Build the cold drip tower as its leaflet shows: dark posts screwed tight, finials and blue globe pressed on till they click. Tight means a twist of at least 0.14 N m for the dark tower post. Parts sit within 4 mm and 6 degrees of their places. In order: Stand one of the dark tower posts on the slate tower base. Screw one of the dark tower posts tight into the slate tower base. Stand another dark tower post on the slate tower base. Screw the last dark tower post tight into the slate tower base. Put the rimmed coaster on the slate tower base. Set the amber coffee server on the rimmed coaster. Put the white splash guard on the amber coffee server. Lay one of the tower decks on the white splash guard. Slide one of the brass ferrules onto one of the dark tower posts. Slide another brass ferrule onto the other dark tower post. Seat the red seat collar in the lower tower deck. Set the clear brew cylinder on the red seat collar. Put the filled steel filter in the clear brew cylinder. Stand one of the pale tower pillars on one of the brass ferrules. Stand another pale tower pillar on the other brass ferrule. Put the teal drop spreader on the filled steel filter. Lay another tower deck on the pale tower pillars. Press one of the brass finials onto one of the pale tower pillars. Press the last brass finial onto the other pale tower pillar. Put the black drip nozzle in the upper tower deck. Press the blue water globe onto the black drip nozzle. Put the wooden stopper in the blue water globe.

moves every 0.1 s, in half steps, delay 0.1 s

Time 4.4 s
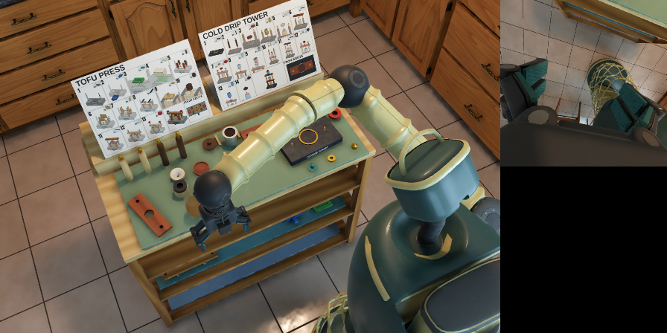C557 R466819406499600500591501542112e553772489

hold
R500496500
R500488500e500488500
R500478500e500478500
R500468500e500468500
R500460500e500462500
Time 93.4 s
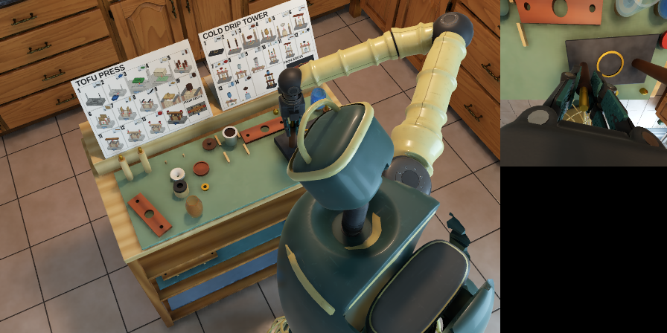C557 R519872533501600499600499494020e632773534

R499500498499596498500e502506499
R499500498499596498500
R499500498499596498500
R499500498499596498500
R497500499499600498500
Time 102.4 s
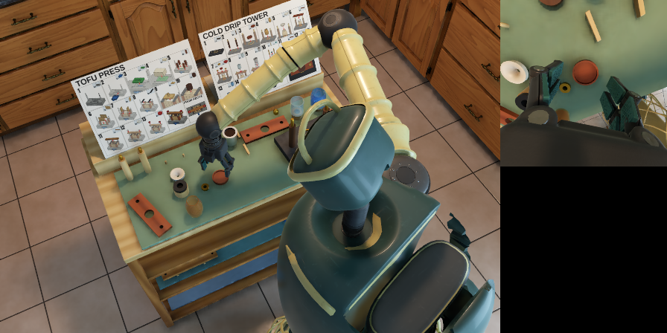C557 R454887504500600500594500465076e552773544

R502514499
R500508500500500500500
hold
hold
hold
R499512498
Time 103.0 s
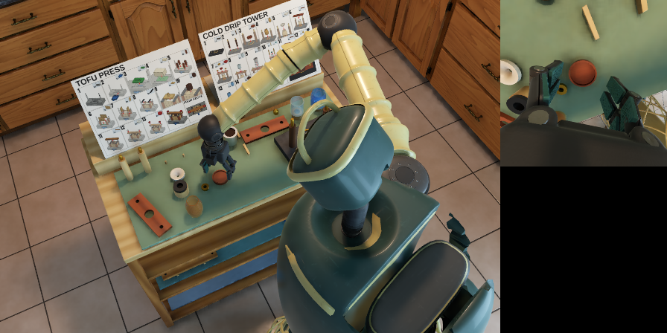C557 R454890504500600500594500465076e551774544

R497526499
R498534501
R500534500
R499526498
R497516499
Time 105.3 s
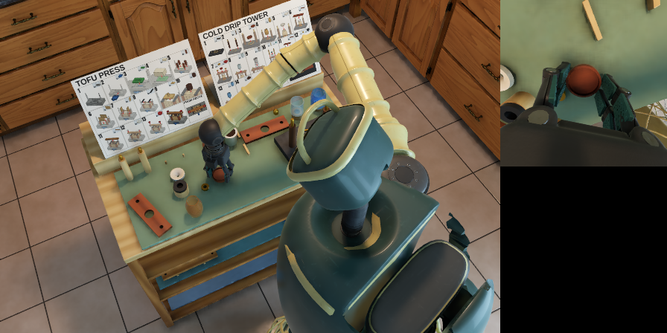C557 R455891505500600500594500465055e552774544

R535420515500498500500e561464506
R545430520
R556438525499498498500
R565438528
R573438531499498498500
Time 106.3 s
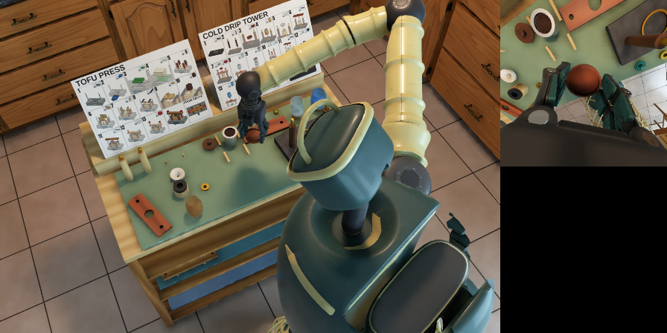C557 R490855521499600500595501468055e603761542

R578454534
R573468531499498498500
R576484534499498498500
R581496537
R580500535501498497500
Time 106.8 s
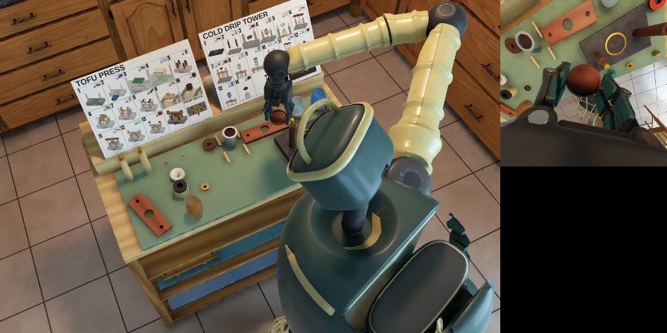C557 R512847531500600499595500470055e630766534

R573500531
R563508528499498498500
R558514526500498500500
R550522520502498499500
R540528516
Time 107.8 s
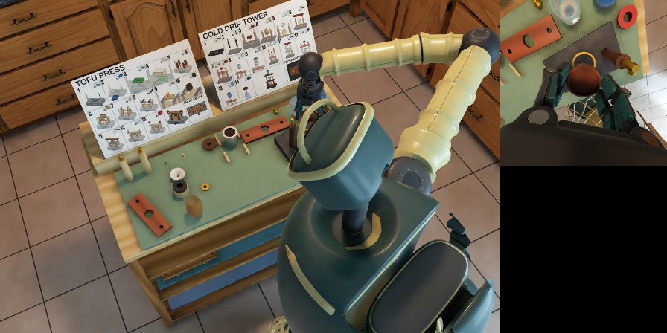C557 R535867541500600500596500472055e649779525

R501558497
R499546498
R500534500
R500522500
R499512498e496510501
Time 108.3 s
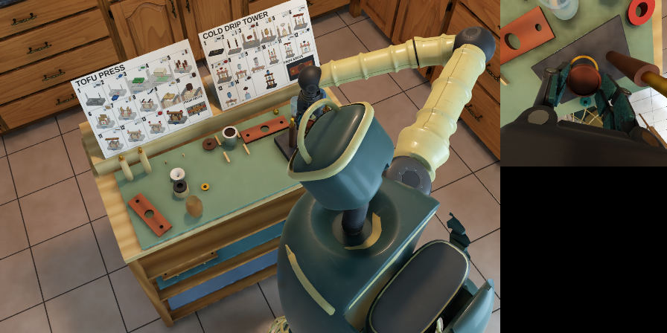C557 R535879541500600500596500472055e646779527

R499504498
R499500498
hold
hold
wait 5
R499510498
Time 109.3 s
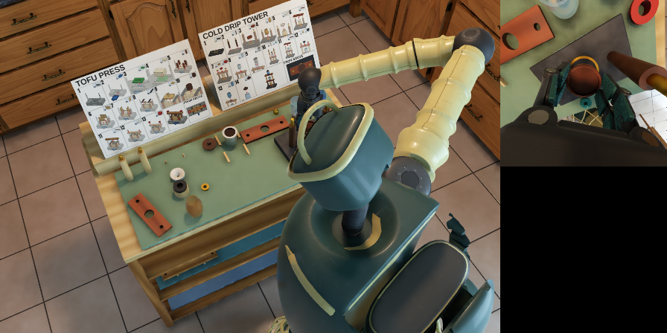C557 R535880541500600500596500472055e646780527

R501524497
R501534497
R499538498
R499530498501500502500
R499520498
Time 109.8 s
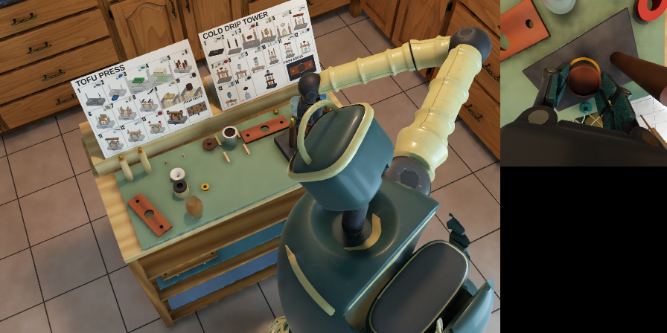C557 R535888541500600500596500472055e644781529

R499514498
R499510498
R500510500
R500510500
hold
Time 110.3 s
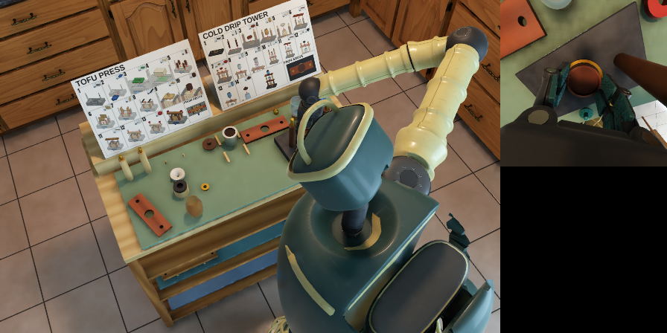C557 R535892541499600500596501472055e642781529

hold
R499502498500500500512
hold
hold
hold
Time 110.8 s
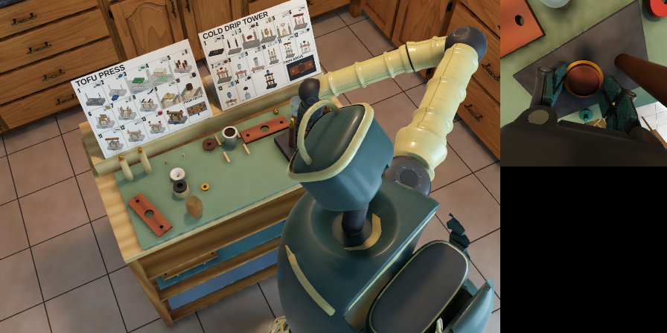C557 R535893541500600500596500472068e642781530

R499494498
R499482498
R498464501
R498436501
R499412498
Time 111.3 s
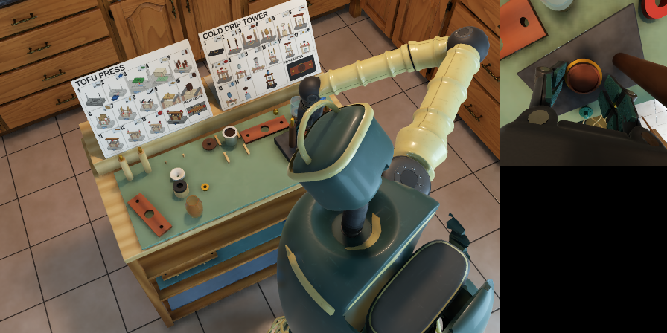C557 R535887541499600500596501472068e645780528

R499400498
R499396498
R496408495
R492422494
R481442490499498498500
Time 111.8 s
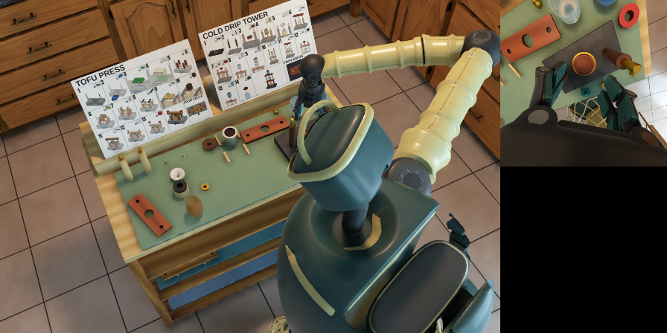C557 R534861540499600500596501472068e652779523

R470460481
R458474472
R449484465499498498503e451476530
R435492455e437472537
R424498449e421462541
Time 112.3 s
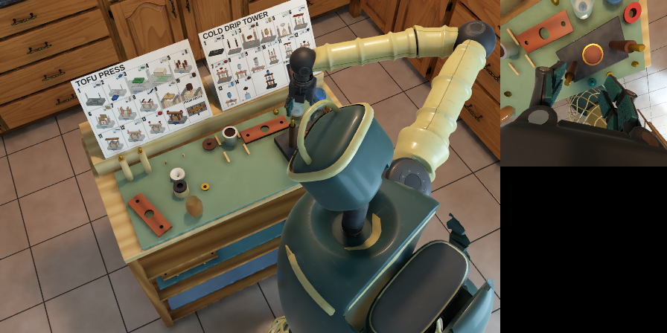C557 R524852533500600500597500474071e640772530

R430500453500498500500
R441502460
R438508456499498503500
R429514451
R419516446500498500503
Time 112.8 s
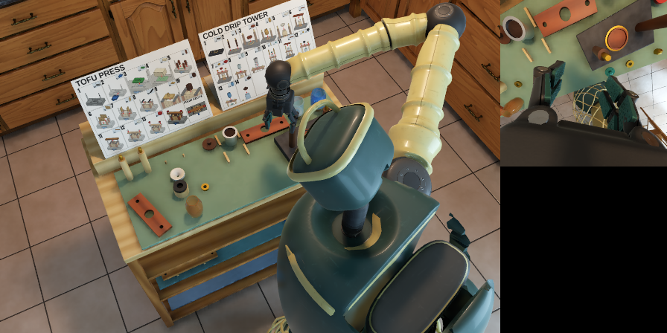C557 R505853520500600500597500475071e616763539

R413516442e385482529
R413518442501498502500
R415520441499498503500
R416518443499498503500
R414518444501496502500
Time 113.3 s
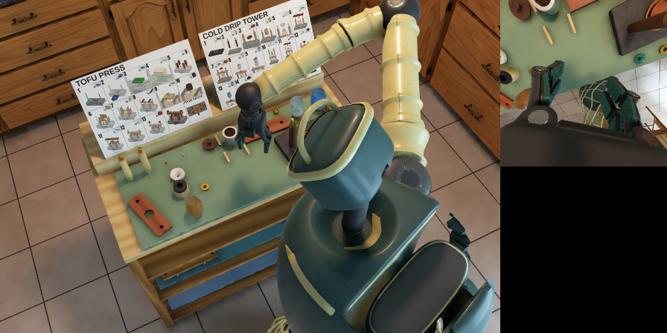C557 R482859504500600500597500477074e583758544

R411518443500496500503e382506502
R413518442e384512497
R414520444499498503500
R414518444
R413518442501498502500
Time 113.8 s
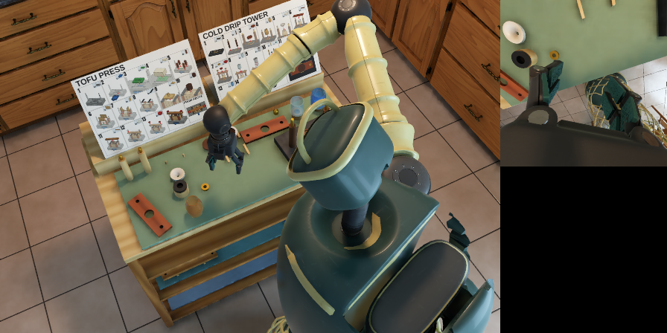C557 R458864488501600500598499480077e550759542

R414518444
R417518447498498501500
R424520449e415524475
R444526463501498502500
R464532477
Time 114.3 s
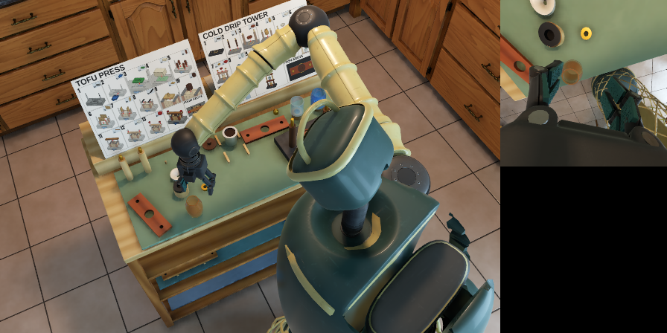C557 R436870473501600499598499481077e524764535

R482528492
R495520498
R500512500
R500506500
R500502500
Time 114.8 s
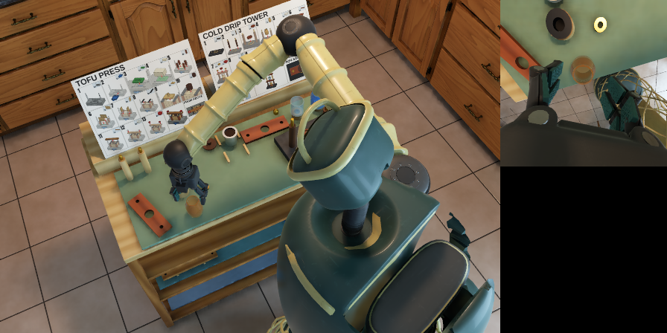C557 R433876471500600500598500482077e521767534

hold
R501500502
hold
hold
hold
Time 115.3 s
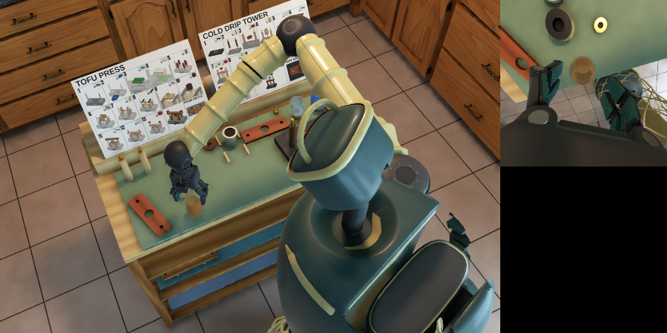C557 R433876471500600500598500482077e521767534

R500512500
R499528503
R498544501
R500554500
R501554497
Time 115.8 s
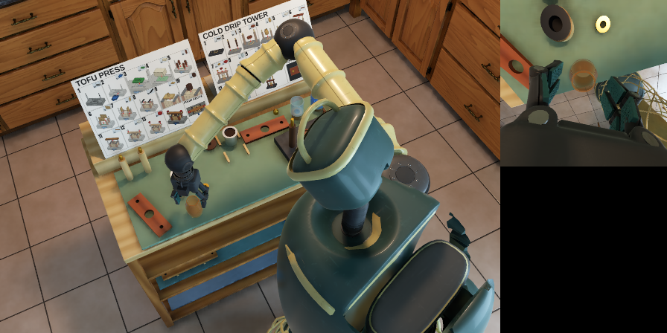C557 R433885471501600500598499482077e519772533

R500542500
R500528500
R499518498e501518502
R499510498
R500506500
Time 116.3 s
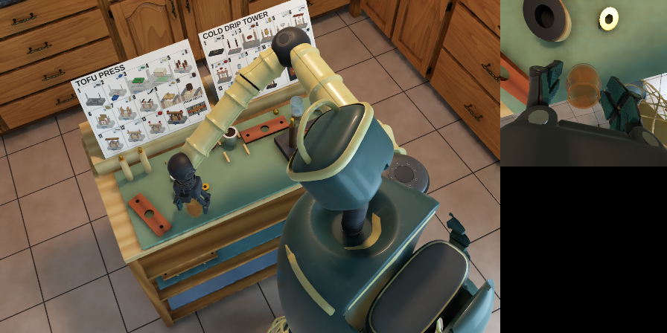C557 R433893471500600500598500482077e518777533

hold
hold
R499498498500500500472
hold
hold
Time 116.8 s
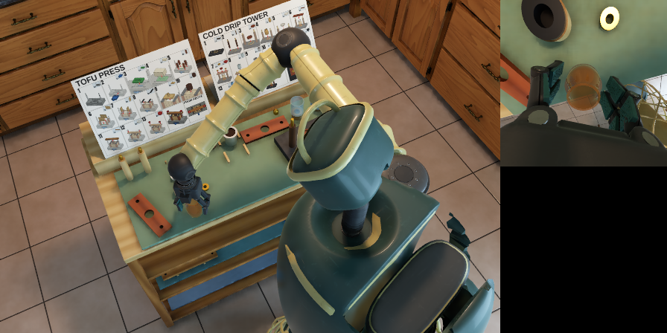C557 R432893471500600500598500482056e518777533

hold
hold
hold
R500484500500500500490
R503464501
R508438506
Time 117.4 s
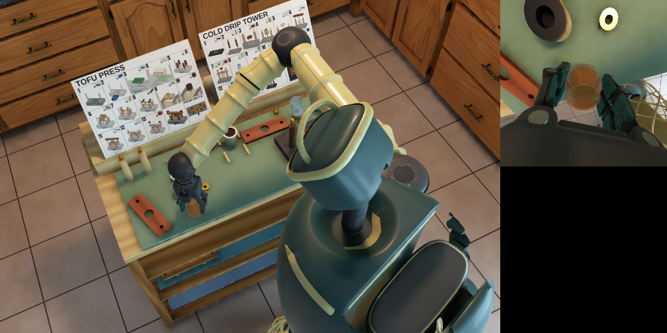C557 R433890471500600500598500482056e519775533

R517420511
R531424521
R542438528
R553450534500502500500
R559456540e580478522
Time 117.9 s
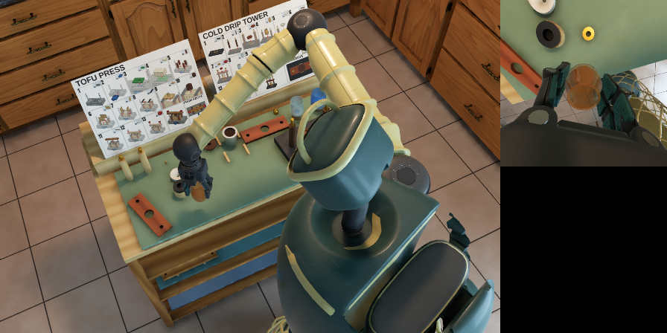C557 R442871478499600500598501481056e533762538

R567460546499502498500
R575460550499502498500
R581460554
R581460554499502498500
R581460554
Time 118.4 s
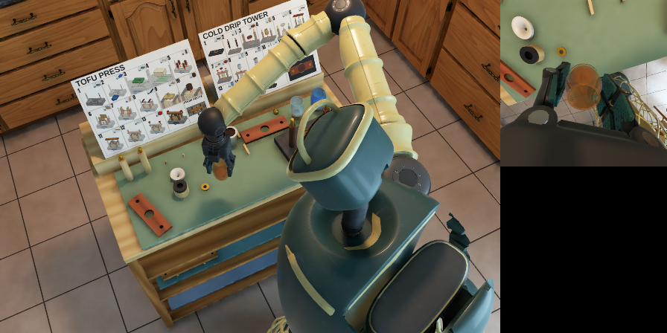C557 R463860492499600499598500479056e562757543

R581460554501502497500e612494504
R581460554501504497500
R581460554
R581460554
R581460554500502500500
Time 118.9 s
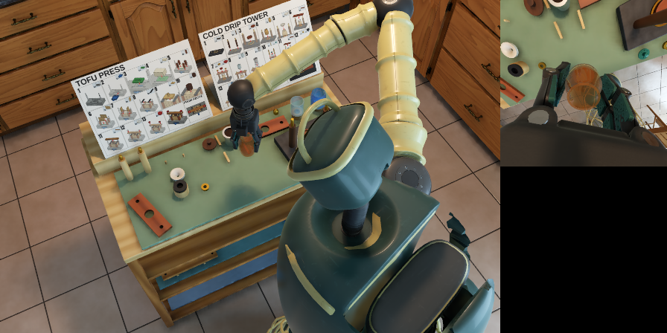C557 R485849507500600500597500477056e595756543

R578460553
R578464553501502497500
R570472547e589524476
R564478543501502497500
R567488544
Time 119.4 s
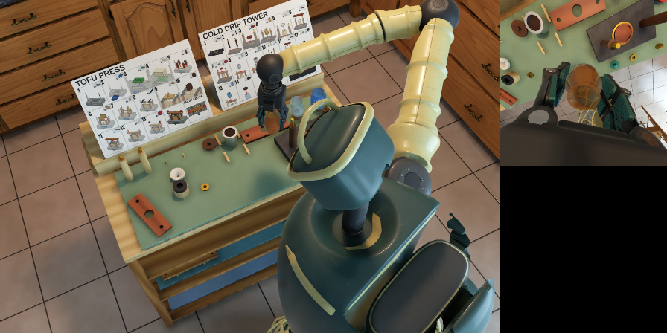C557 R505840521499600500597501476056e623761536

R570494547499502498500
R567498546
R559500540502502499500
R553504536
R548512532501502497500
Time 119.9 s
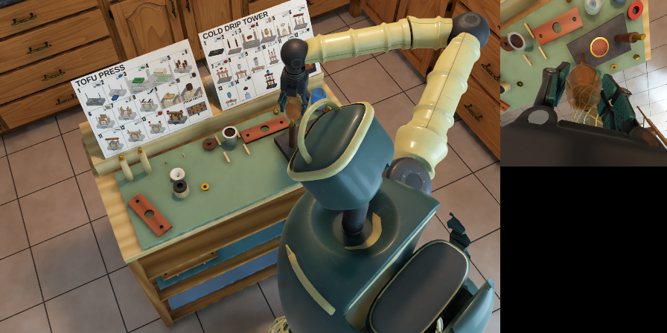C557 R523840533499600500597501474056e643770528

R545528531
R542544529500502500500
R533558520
R521566512
R512574509
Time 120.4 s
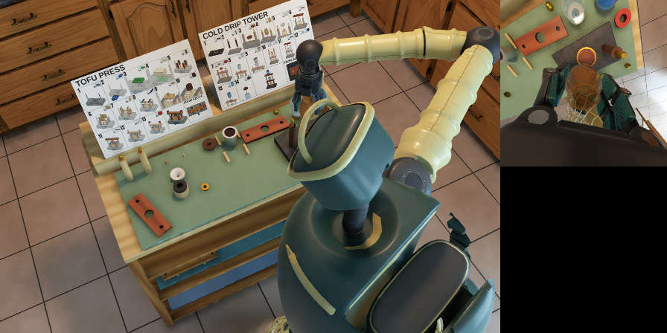C557 R533853540500600499596500473056e651778524

R509576507
R508568504
R504558501
R499544498
R499532498
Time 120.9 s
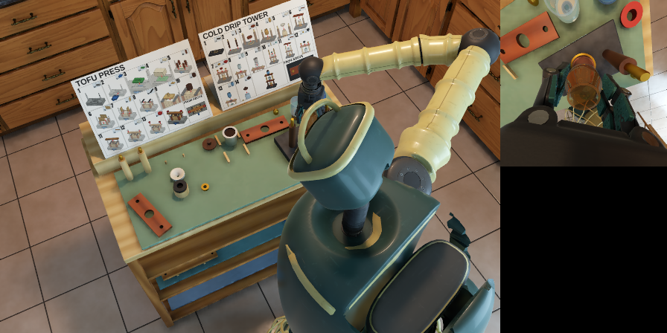C557 R535871541500600499596500473056e649779525

R499520498
R499512498
hold
hold
hold
hold
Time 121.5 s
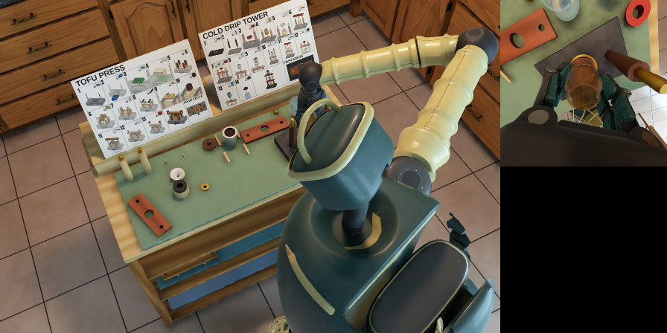C557 R535875541500600500596500473056e648779526

R500500500
hold
hold
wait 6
R499508498
R499518498502500499500
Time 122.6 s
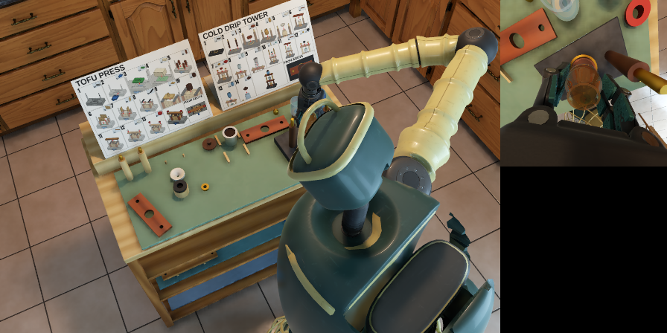C557 R535876541500600500596500473056e648779526

R499526498
R497526499503500501500
R499520498e494508502
R501514497e496510501
R499508498
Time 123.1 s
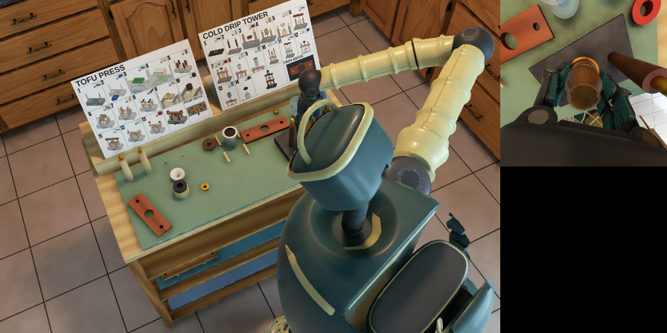C557 R535882541500600501596500473056e646780527

R497506499
R499510498
R500508500
R500504500
hold
